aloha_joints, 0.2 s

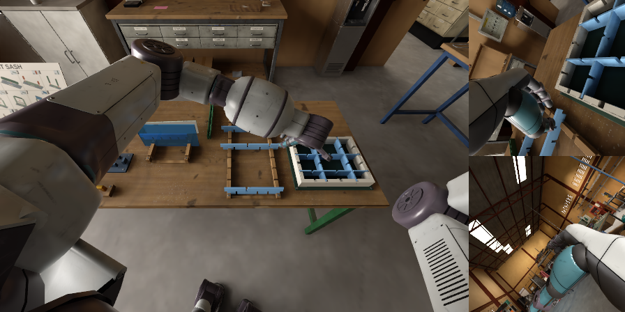R joints 79 13 9 134 -59 -78 72, 513 -531 1575, 75 -64 15, -66 -69 30, 119, tips 21 -14 152, 30 130 154, 6 130 155. L joints 103 25 -104 106 33 -92 76, 707 30 860, 6 43 -90, -100 9 -2, 23, tips 22 -36 153, 33 -79 154, 9 -79 154. Torso joints 476. Base. Head 24 55. Camera 184 29 1427, 53 23 -82, 41 -91 0
[1.797, 0.435, -1.820, 1.843, 0.576, -1.598, 1.318, 0.19, 0.022, -0.036, 0.153, 0.033, -0.079, 0.154, 0.009, -0.079, 0.154, 1.373, 0.235, 0.156, 2.339, -1.031, -1.355, 1.252, 1.00, 0.021, -0.014, 0.152, 0.030, 0.130, 0.154, 0.006, 0.130, 0.155, 0.476, 0.000, 0.000, 0.000, 0.418, 0.958]

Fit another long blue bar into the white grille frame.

[1.793, 0.443, -1.821, 1.830, 0.623, -1.743, 1.379, 0.19, 0.022, -0.036, 0.153, 0.033, -0.079, 0.154, 0.009, -0.079, 0.154, 1.378, 0.235, 0.156, 2.339, -1.031, -1.357, 1.250, 1.00, 0.021, -0.014, 0.152, 0.030, 0.130, 0.154, 0.006, 0.130, 0.155, 0.475, 0.000, 0.000, 0.000, 0.417, 0.959]
